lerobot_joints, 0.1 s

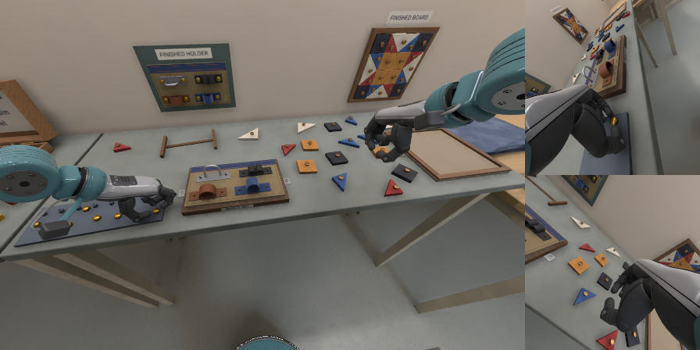R joints 142 78 -107 132 79 -77 55, 473 -309 132, 0 0 -100, 100 0 0, 4, tips 18 33 107, 18 61 108, 6 44 74. L joints 106 68 -96 121 92 -48 -7, 483 211 4, 0 0 -100, -53 85 0, 11, tips 17 -28 106, 18 -65 108, 6 -44 74. Torso joints 178. Base. Head -9 46. Camera 206 -12 382, 69 -11 -72, -15 -99 0
{"right_j1.pos": 141.9, "right_j2.pos": 77.9, "right_j3.pos": -107.3, "right_j4.pos": 131.7, "right_j5.pos": 78.6, "right_j6.pos": -77.3, "right_j7.pos": 55.2, "right_grip.pos": 5, "right_thumb_x.pos": 17.9, "right_thumb_y.pos": 32.8, "right_thumb_z.pos": 106.5, "right_index_x.pos": 17.9, "right_index_y.pos": 60.7, "right_index_z.pos": 108.2, "right_middle_x.pos": 6.4, "right_middle_y.pos": 43.6, "right_middle_z.pos": 74.5, "left_j1.pos": 105.6, "left_j2.pos": 68.1, "left_j3.pos": -96.4, "left_j4.pos": 120.7, "left_j5.pos": 91.6, "left_j6.pos": -48.3, "left_j7.pos": -7.2, "left_grip.pos": 12, "left_thumb_x.pos": 16.9, "left_thumb_y.pos": -28.4, "left_thumb_z.pos": 106.0, "left_index_x.pos": 17.5, "left_index_y.pos": -65.4, "left_index_z.pos": 107.6, "left_middle_x.pos": 6.3, "left_middle_y.pos": -43.5, "left_middle_z.pos": 74.2, "t1.pos": 178.4, "forward.pos": 0.0, "left.pos": 0.0, "turn_left.pos": 0.0, "pan.pos": -8.8, "tilt.pos": 45.7}

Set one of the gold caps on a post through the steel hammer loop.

{"right_j1.pos": 141.9, "right_j2.pos": 77.9, "right_j3.pos": -107.3, "right_j4.pos": 131.7, "right_j5.pos": 78.6, "right_j6.pos": -77.3, "right_j7.pos": 55.2, "right_grip.pos": 4, "right_thumb_x.pos": 18.0, "right_thumb_y.pos": 32.8, "right_thumb_z.pos": 106.5, "right_index_x.pos": 17.8, "right_index_y.pos": 60.5, "right_index_z.pos": 108.0, "right_middle_x.pos": 6.3, "right_middle_y.pos": 43.0, "right_middle_z.pos": 74.1, "left_j1.pos": 105.5, "left_j2.pos": 68.2, "left_j3.pos": -96.4, "left_j4.pos": 120.8, "left_j5.pos": 91.4, "left_j6.pos": -48.2, "left_j7.pos": -7.1, "left_grip.pos": 9, "left_thumb_x.pos": 16.9, "left_thumb_y.pos": -30.3, "left_thumb_z.pos": 106.0, "left_index_x.pos": 17.5, "left_index_y.pos": -62.2, "left_index_z.pos": 107.6, "left_middle_x.pos": 6.3, "left_middle_y.pos": -43.6, "left_middle_z.pos": 74.3, "t1.pos": 178.4, "forward.pos": 0.0, "left.pos": 0.0, "turn_left.pos": 0.0, "pan.pos": -8.8, "tilt.pos": 45.7}
